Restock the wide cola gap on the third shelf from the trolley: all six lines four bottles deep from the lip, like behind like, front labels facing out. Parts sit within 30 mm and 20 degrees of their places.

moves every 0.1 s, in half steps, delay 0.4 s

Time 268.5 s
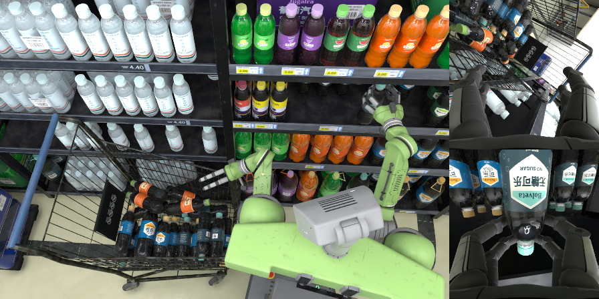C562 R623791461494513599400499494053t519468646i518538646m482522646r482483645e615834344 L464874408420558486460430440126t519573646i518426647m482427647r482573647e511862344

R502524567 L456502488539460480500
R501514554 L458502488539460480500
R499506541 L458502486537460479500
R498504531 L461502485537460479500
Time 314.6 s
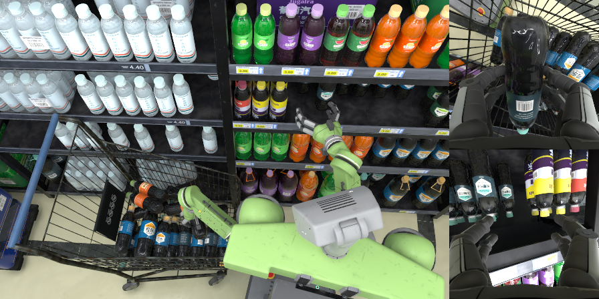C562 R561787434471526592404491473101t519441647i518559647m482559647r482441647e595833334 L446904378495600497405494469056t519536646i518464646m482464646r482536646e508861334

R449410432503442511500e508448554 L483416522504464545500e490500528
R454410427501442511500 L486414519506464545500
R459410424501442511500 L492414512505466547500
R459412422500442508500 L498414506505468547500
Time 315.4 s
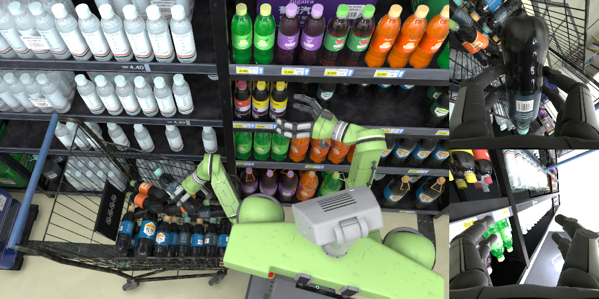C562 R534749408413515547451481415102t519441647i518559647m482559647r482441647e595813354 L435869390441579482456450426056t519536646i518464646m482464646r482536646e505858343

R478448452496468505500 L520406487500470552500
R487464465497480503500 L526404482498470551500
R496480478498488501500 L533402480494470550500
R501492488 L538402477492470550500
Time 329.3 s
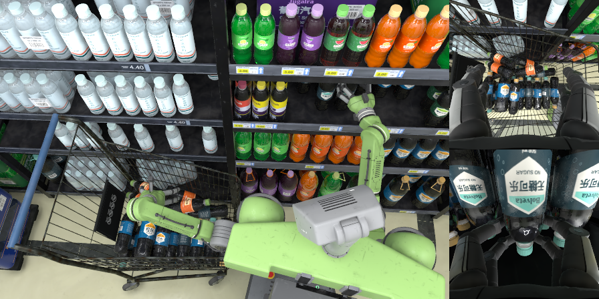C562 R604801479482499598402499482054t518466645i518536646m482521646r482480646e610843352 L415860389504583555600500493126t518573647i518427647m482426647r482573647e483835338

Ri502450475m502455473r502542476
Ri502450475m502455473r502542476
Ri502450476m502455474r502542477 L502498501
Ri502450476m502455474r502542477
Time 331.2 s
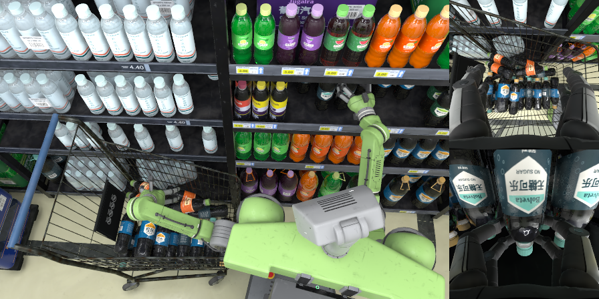C562 R604801479482499598402499482054t518466645i518536646m482521646r482480646e610843353 L415860390504583555600500493126t518573647i518427647m482426647r482573647e483835338

Ri501450476m501456474r501542477
R501498496t500533488i501454479m501459477r501538480 Lt501499500m500501500r500499500
Rt500516496i501477494m501480492r501519493 L502504494499506502500t501493500i500506500m500506500r500494500
Rt500499500i500500501m500500501r500500501 L502514494496514507500t500488500i500511500m500511500r500489500
Ri500501500m500501500r500499500 L500526492494524513500t500489500i500511500m500510500r500489500
Rt500499500i500501500m500501500r500499500 L499538489493536517500t500492500i500510499m500510499r500490499
Rt500499500m500501499r500499499 L500548485490544520500t500495500i500510499m500510499r500490499
Rt500497500i500502500m500502500r500497500 L500554485490550522500t500496500i500511500m500510500r500489500
Rt500495500i500504500m500510499r500490499 L500554485490552522500t500495500i500512500m500512500r500488500
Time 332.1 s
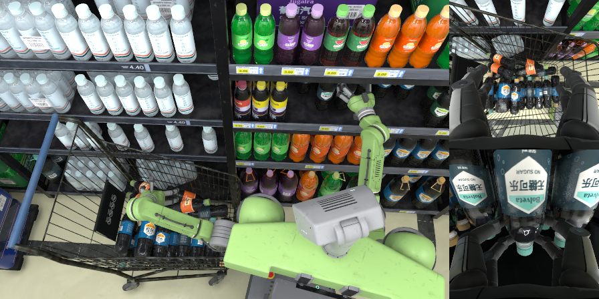C562 R604801479482499598402499482057t518464646i518537646m482522646r482479647e610843352 L416861389505584554599502489116t519565647i518434647m482433647r482566647e483836338

R503500497t500496501i500504500m500513500r500486500 L500554485488554521500t500493500i500505500m500511500r500495500
R505502483498500499500t500500501i500503500m500510500 L500550485488554520500t500492500i500505500m500504500r500495500
R508504465t501503500 L500548485486554519500t500492500i500504500m500503500r500496500
R509500444t501504500i500500501 L500548484487554517500t500502500m500504500r500496500
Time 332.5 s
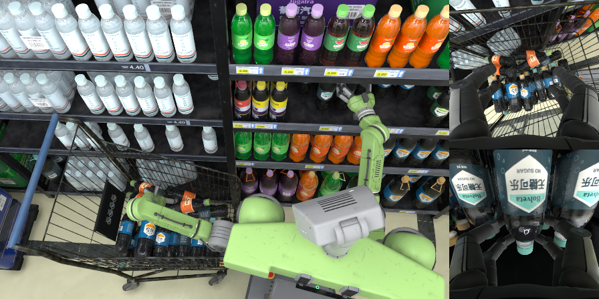C562 R604801479482499598402499482061t518462646i518539646m482525647r482476647e610843353 L415871387508588547590513459093t519556647i518447647m482446647r482553646e481840339

R511494430i500497500 L500546484487554517500t500491500i500520498m500521498r500480498
R515492411i500496500 L499544483487554515500t500499500i500501500m500501500r500499500
R518494393i500495500 L499544481487554515500t500496499m500495500
R515508386496498499500i500496500 L499544481488556513500
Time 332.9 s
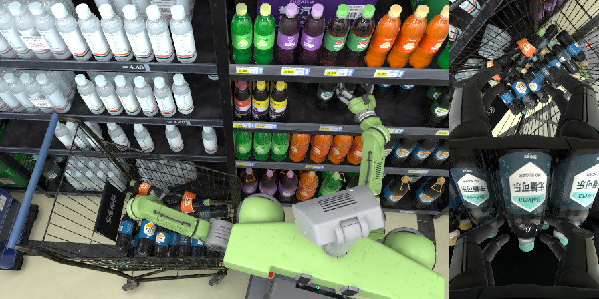C562 R604802476482500598402499482068t518460646i518543646m482537646r482464647e611844350 L415883384511593535565519426076t519547647i518455647m482455647r482545647e479844341

R512526389488496497500 L499542481488556513500t500499500r500504500
R507552415479496494500 L499540481489556511500
R502576449469494491500 L501542482489556511500
R499576473471494492500 L499540481489556511500
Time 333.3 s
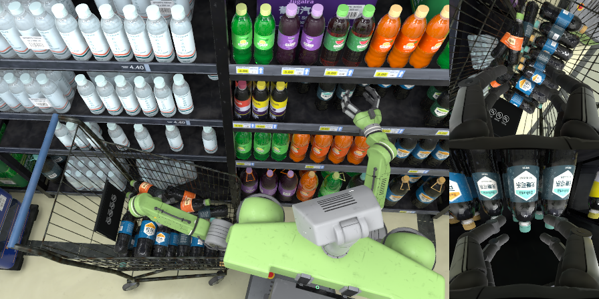C562 R607801456482500598402499482061t519462646i518539647m482537646r482463647e611851333 L415894380512597519524516404068t519543647i518459647m482460647r482540647e478850343

R500556485479496494500 L501540482487556509500
R501532490487498496500 L499538481487558509500
R502514494 L499538481487558509500
L498536479487556509500
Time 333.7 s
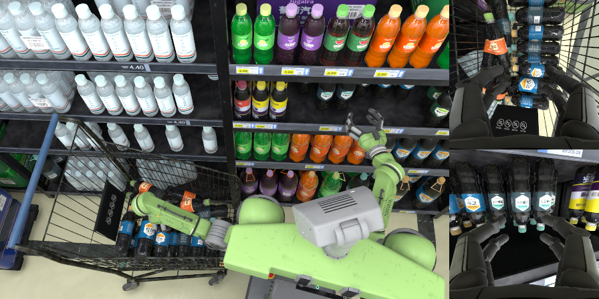C562 R608811441479514597402500479059t519462646i518538646m482537646r482463647e610853323 L414902376510599508487509401069t519543647i518458647m482457647r482542647e479853344

L498536479487556509500
L499538481487556509500
L497538482485556508500
L497540482485556508500
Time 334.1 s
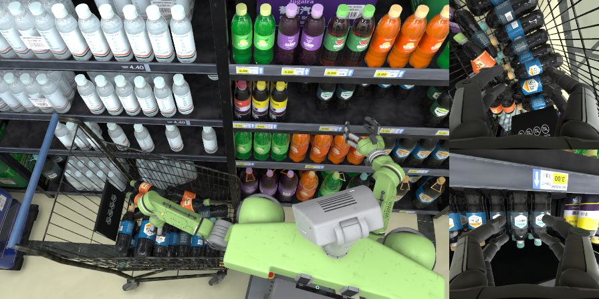C562 R608820439478525594403501477059t519462646i518538646m482537646r482463647e610853321 L413911372505600496448499415069t519543647i518457647m482457647r482542646e481857344

L497540482487556511500
L497540482487558511500
L497540482485558510500
L499538483485552510500
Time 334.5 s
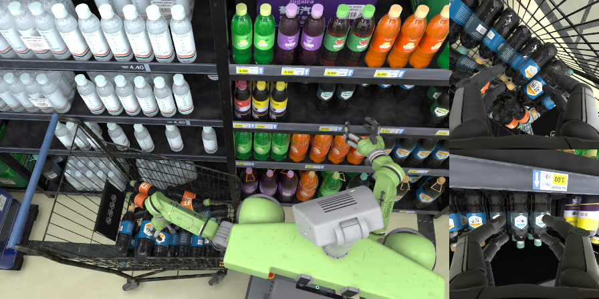C562 R608820439478525594403501477059t519462646i518538646m482537646r482463647e610853321 L412919368495599486419488443069t519543647i518457647m482457647r482543646e485861344

L500532485487546509500
L499524487490538506500
L498516491493526504500
L500510494497514503500
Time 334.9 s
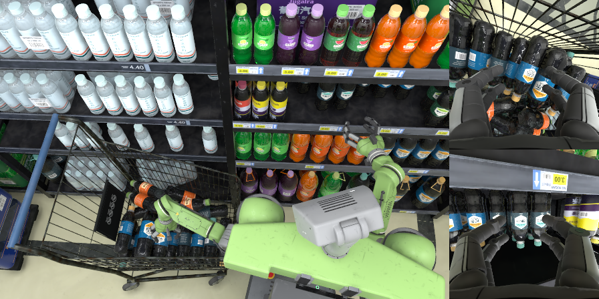C562 R608820439478525594403501477059t519462646i518538646m482537646r482463647e610853321 L411928365482596480404478482069t519543647i518457647m482457647r482543646e491865342

L501504498499506502500
L502500499
hold
hold
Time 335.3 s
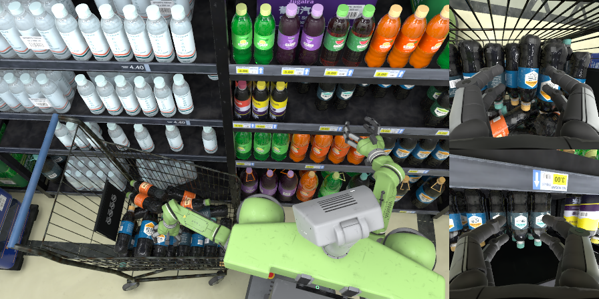C562 R608820439478525594403501477059t519462646i518538646m482537646r482463647e610853321 L410934362471593478404473512069t519543647i518457647m482457647r482543646e496867340

L501498498
hold
hold
hold
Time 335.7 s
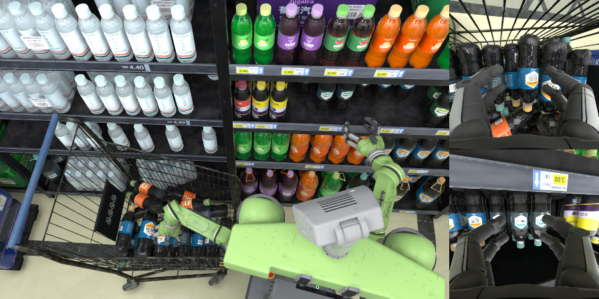C562 R608820439478525594403501477059t519462646i518538646m482537646r482463647e610853321 L410934362471593479405473513069t519543647i518457647m482457647r482543646e496867339

R501500498
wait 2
L491514495498500501500
L482530491
L475546487496500501500
L469554485495498503500
L473554484
L479548486
L485540487
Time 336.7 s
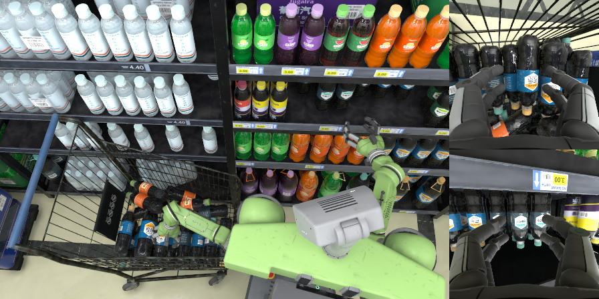C562 R608820439478525594403501477059t519462646i518538646m482537646r482463647e610853321 L408938361470593478405473514069t519543647i518457647m482457647r482543646e494866340

L489530489499500502500
L496518493
hold
Lr500502500
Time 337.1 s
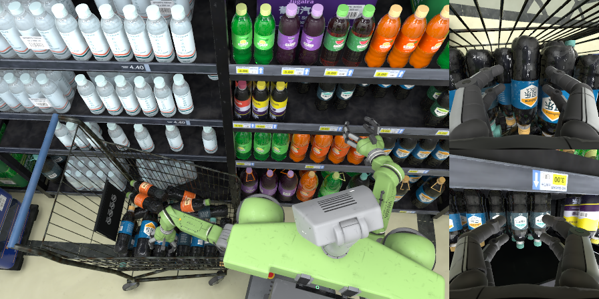C562 R608820439478525594403501477059t519462646i518538646m482537646r482463647e610853321 L402950358470592475405473513069t519543647i518457647m482457647r482543646e485865343

Lr500503500
hold
L497502497r500504501
L497506497501500498500
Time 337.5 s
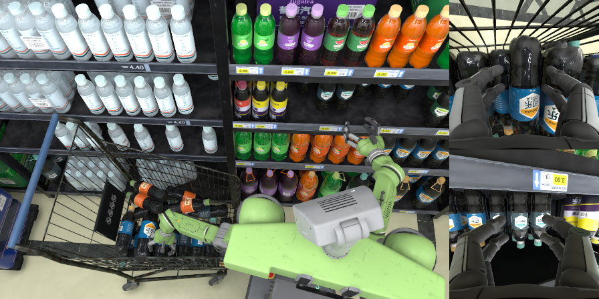C562 R608820439478525594403501477059t519462646i518538646m482537646r482463647e610853321 L401953357469592475405472513069t519543647i518457647m482457647r482541646e484864344

L497508497r500505501
L497508497r500506500
L499508498
L503510497r500508500
L507512498r500509501
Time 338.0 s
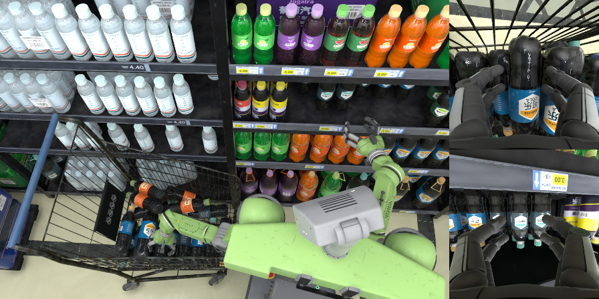C562 R608820439478525594403501477059t519462646i518538646m482537646r482463647e610853321 L401954357470592475405472513069t519543647i518457647m482457647r482540647e483864344

L507514498r500509501
L507516498r500508501
L505518497
R498498499498500499500
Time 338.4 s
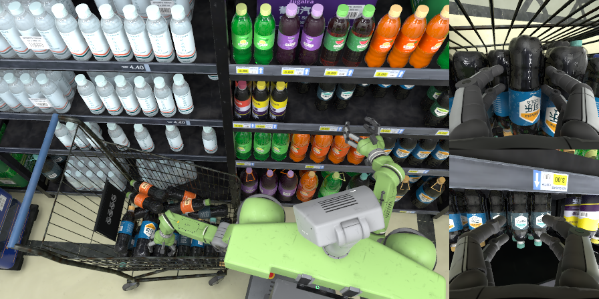C562 R608820439478525594403501477059t519462646i518538646m482537646r482463647e610853321 L401956357469592475405472514069t519543647i518457647m482457647r482541646e483864344

hold
L501512498
hold
Lt500499500i500501500m500501500r500504502
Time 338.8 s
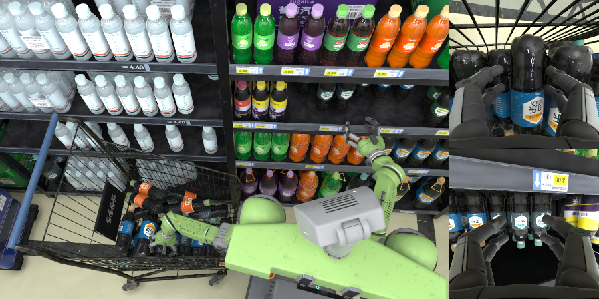C562 R608820439478525594403501477059t519462646i518538646m482537646r482463647e610853321 L402957357468592476405471513069t519543647i518457647m482457647r482544646e484864344

Lt500493500i500507500m500507500r500500501
Lt500488500i500512500m500512500
Lt500501500i500512500m500512500
Li500512500m500512500r500501501
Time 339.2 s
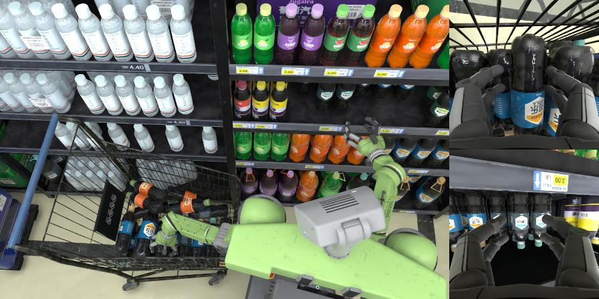C562 R608820439478526594403501477059t519462646i518538646m482537646r482463647e610853322 L402957357468592476405470513069t519543647i518458647m482457647r482545646e484864344

Li500512500m500499500
Lt500487498i500512497m500511497r500483499
Lt500471493i500528488m500530489r500462492
L501510498t500460486i500543475m500546477r500445480
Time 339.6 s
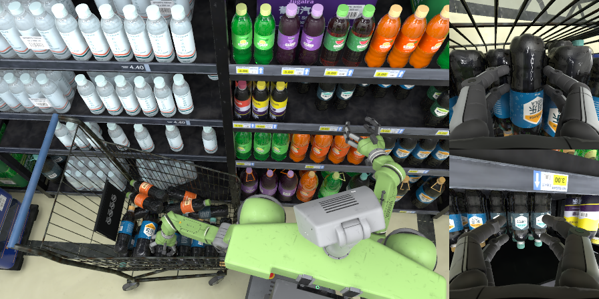C562 R608820439478526594403501477059t519462646i518538646m482537646r482463647e610853322 L402957357468592476405470513055t519540647i518469647m482467647r482543646e484864344

Lt500462486i500545474m500548475r500445478
Lt500463487r500446479
Li500545475
hold
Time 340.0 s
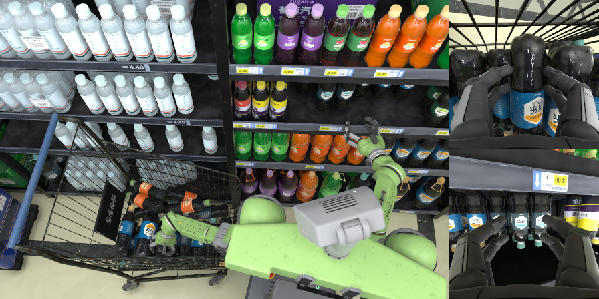C562 R608820439478526594403501477059t519462646i518538646m482537646r482463647e610853322 L402957357468592476405471513047t519537646i518473646m482470646r482542646e483864344

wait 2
L504498499
L508484502
L510466503
L509450505
L506430508
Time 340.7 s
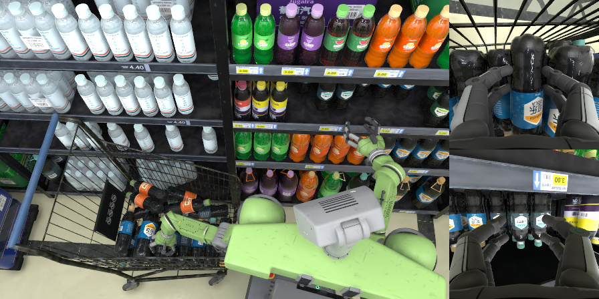C562 R608820439478526594403501477059t519462646i518538646m482537646r482463647e610853322 L402957357469592476405471514047t519536646i518474646m482470646r482541646e483864344

L512412510
L513404512
L511406511
L508422508e511504497
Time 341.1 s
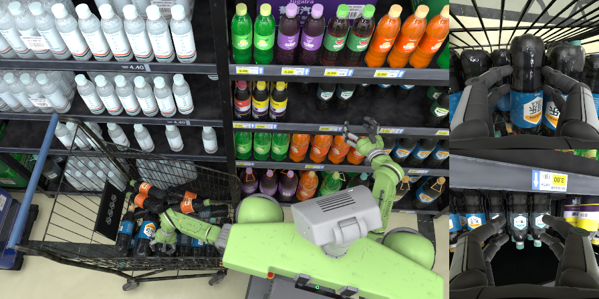C562 R608820439478526594403501477059t519462646i518538646m482537646r482463647e610853322 L404948358470592475405473514047t519536646i518473646m482470646r482541646e488865342

L507438506e507504498
L505464504e502502499
hold
hold
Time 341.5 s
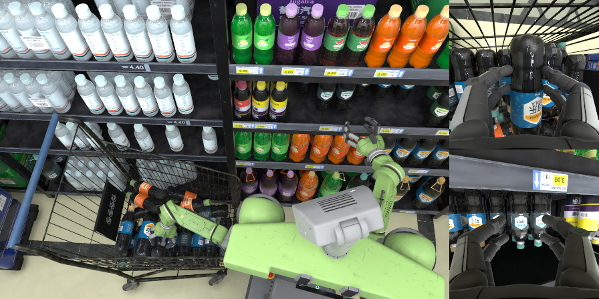C562 R608820439478526594403501477059t519462646i518538646m482537646r482463647e610853322 L406931360470592475405473514047t519536646i518473646m482470646r482541646e493866341

Rt500499500i500501500m500502500r500498500 L507484512504494509500
Rt500493500i500507500m500507500r500493500 L517472528503490518500
Rt500488500i500512500m500512500r500488500 L528460547505484528500
Rt500484500i500516500m500516500r500484500 L535450562506480537500
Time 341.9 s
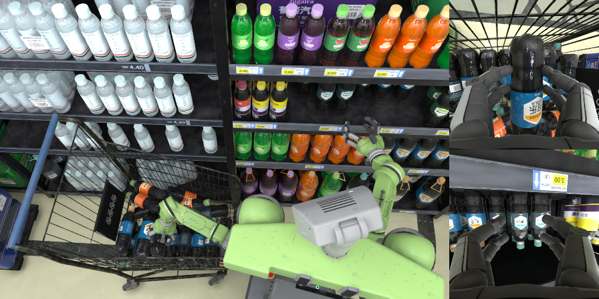C562 R608820439478526594403501477059t519462646i518538646m482537646r482463647e610853322 L407927361470592474405473514047t519536646i518473646m482470646r482541646e493866341

Rt500485500i500515500m500516500r500484500 L540440571512476545500
L544436573518476549500
L545436571523478550500
L548434567528482549500t500465488i500546474
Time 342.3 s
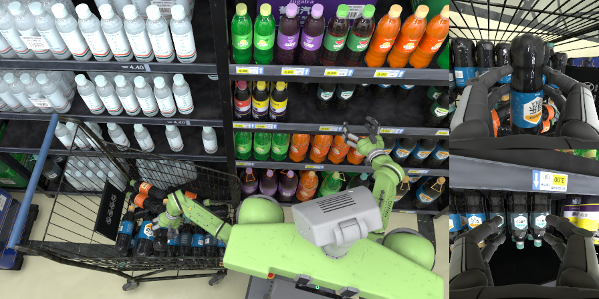C562 R608820439478526594403501477082t519450647i518549647m482549647r482451647e610853322 L411919370456586473411455503047t519536646i518473646m482469646r482541646e500867340

L549436563533484547500
L549436562537488546500
L550438558540490544500
L555438557542492543500
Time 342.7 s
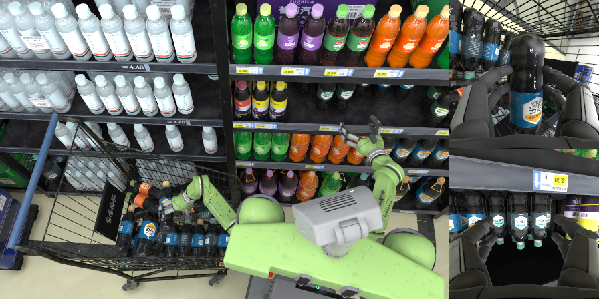C562 R608820439478526594403501477101t519441647i518558647m482559647r482441647e610853322 L418908384435572474430431484047t519536646i518473646m482469646r482540646e505868339

L557440555545496540500
L561442557546502538500
L568446554546508538500
L576448555546512536500
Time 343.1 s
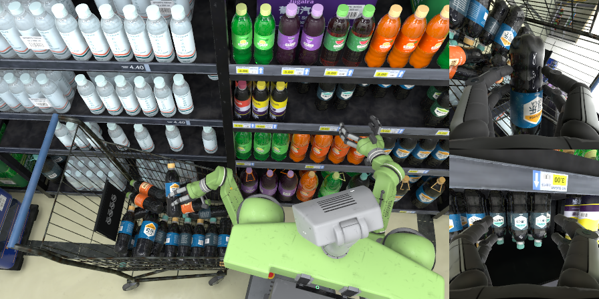C562 R608820439478526594403501477101t519441647i518558647m482559647r482441647e610853322 L428895397416552484458419459047t519536646i518473646m482469646r482540646e509868336

L587454553545518533500
L598458552543524533500
L608466545536532529500
R499500496499500502500 L616474539530538527500
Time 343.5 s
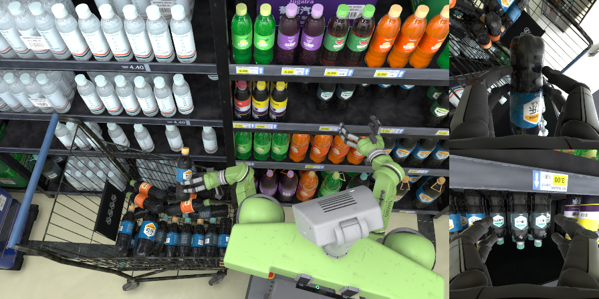C562 R608820439478526594403501477101t519441647i518558647m482559647r482441647e610853322 L441882410405530500478428435047t519536646i518473646m482469646r482540646e511868334

R492504498495506505500 L619486527521540522500
R484512500490514507500 L623496520513544520500
R469520500481524509500 L622504509503548518500
R457526496474532511500 L622514501496550515500
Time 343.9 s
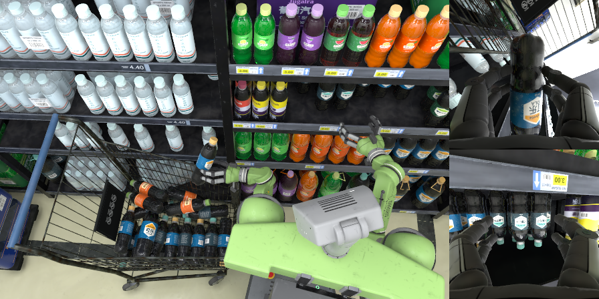C562 R608820439478526594403501477101t519441647i518558647m482559647r482441647e610853322 L463874422403505524477444420047t519536646i518473646m482469646r482540646e511869331

R447526489472540511500 L620524494490550514500
R441530481471546508500 L619532490486550513500
R441532473473552507500 L616542485484550512500
R441536465476554504500 L613548484480550511500
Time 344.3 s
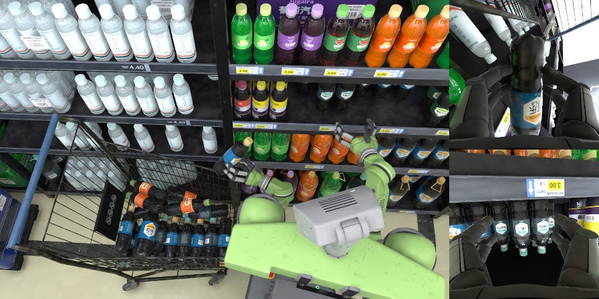C562 R603824440488535593401493490101t519441647i518558647m482559647r482441647e608852322 L490873427416490554459446426047t519536646i518473646m482469646r482540646e509869325

R443546457482556503500 L609556483476550510500
R444556449489558501500 L605564480475548509500
R441570444498558499500 L602570479476544506500
R438582441505558495500 L599574480476544504500
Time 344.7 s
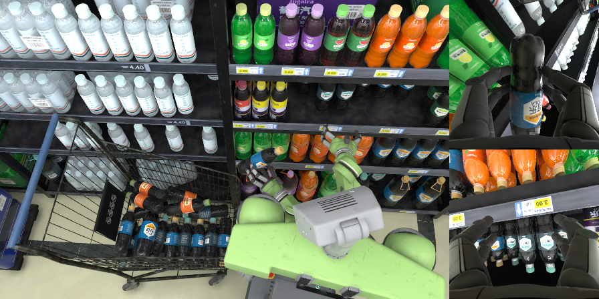C562 R592832435516553583404489526101t519441647i518558647m482559647r482441647e601848326 L516880425442490581442436450047t519536646i518473646m482469646r482540646e502868320

R439596443509556490500 L597576481475542499500
R444604449512554487500 L595578481475538493500
R455614467516552486500 L596580483475536487500
R471620484520550487500 L597578488474534480500
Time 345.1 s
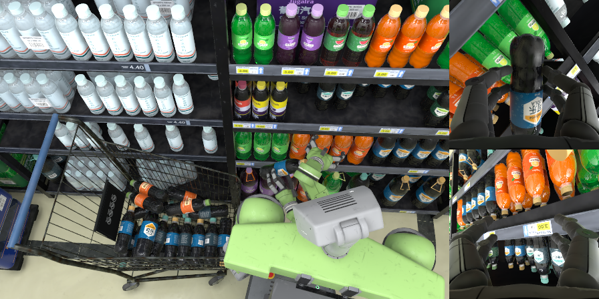C562 R579847423552556565426491567102t519441647i518558647m482559647r482441647e589847328 L542896422476505597433427487047t519536646i518473646m482469646r482540646e496868321

R491616495522546488500 L595568493476532468500
R506604502520538487500 L589554500478528459500
R512576501515528490500 L569532507483520456500
R511550499508518492500 L545512509487512457500t499465489i501546474m501549475r501448478
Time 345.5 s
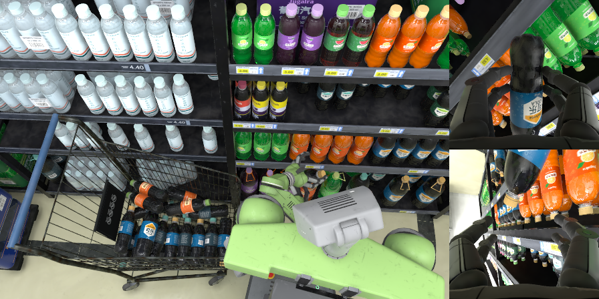C562 R570867415576544548452490587102t519441647i518558647m482559647r482441647e580847331 L560911419500520598429431514047t519536646i518473646m482469646r482540646e497868324

R507526498505510497500 L527498508491506466500
R503510497 L515494506494504476500
L507494504497502487500
hold
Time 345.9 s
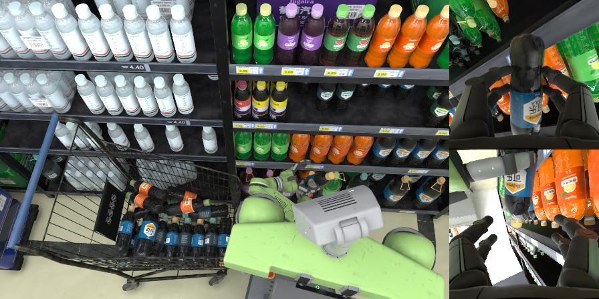C562 R571886416590530531473482595102t519441647i518558647m482559647r482441647e568844343 L577921419524530593417457535047t519536646i518473646m482469646r482540646e502869326

R503498497500500500500 L501496498501500498500
hold
hold
R501498498
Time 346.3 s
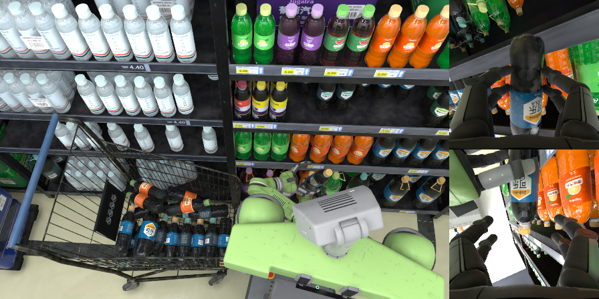C562 R572888415591529529476481595102t519441647i518558647m482559647r482441647e565842346 L580921420530529591412471539047t518536646i518473646m482469646r482540646e503869326

R504500499t500504500i500498500m500497500r500502500
R523506506499502502500t500510500i500492500m500492500r500508500
R542514512499504504500t500512500i500488500m500488500r500512500
R552516515i500488500m500488500r500512500
R552514515499502502500t500505500i500488500m500488500r500512500
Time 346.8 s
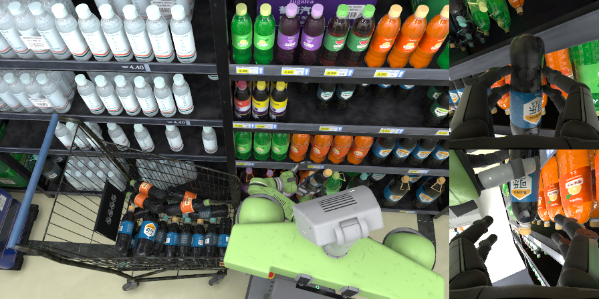C562 R572888415591529529476481595100t519442647i518558647m482559647r482441647e566842346 L580921421531529591412472539047t518536646i518473646m482469646r482540646e503869326

R545514510t500503500i500488500m500488500r500512500
R537510508t500505500i500488500m500488500r500512500 L501496498
R522506504t500507500i500488500m500488500r500512500
Rt500509500i500501500m500488500r500512500 L501496498
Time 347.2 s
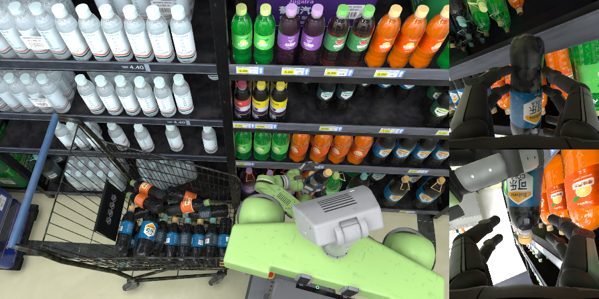C562 R580891418591531527478481596077t519453647i518546647m482546647r482453647e570844347 L580921421530529591412472539047t518536646i518473646m482469646r482540646e503869326

Rt500512500i500502500m500488500r500512500
Rt500499500m500488500r500513500
Rr500513500
Rt500503499i500498500m500497499r500501499
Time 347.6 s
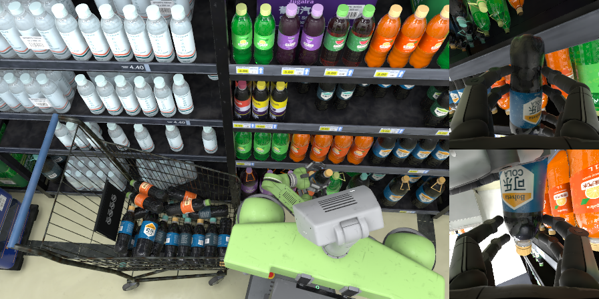C562 R586893421591531526479481596060t519461647i518536647m482530647r482470647e574846347 L581921421531529591412471539047t518536646i518473646m482469646r482540646e503869326

R503500497t500518497i500478496m500479492r500520492
Rt500532491i500459487m500461480r500537480
Rt500538485i500448477m500451469r500547469
Rm500453470r500546470
